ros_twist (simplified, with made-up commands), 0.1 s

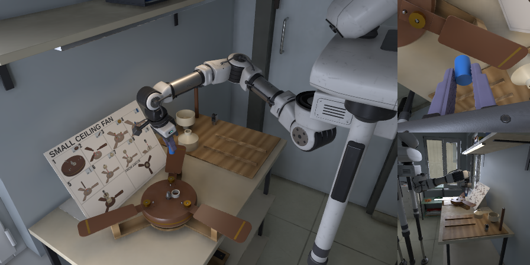R 685 150 981, -9 -27 -96, 94 -33 1, 21. Base. Camera 102 836 1624, 46 -69 -55, -84 -54 -2

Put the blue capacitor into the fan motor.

twist: {linear: {x: -0.183, y: 0.219, z: 0.000}, angular: {x: 0.03, y: 0.01, z: -0.25}}
gripper: {position: 0.000}
cmd_vel: {linear: {x: 0.000, y: 0.000}, angular: {z: 0.00}}
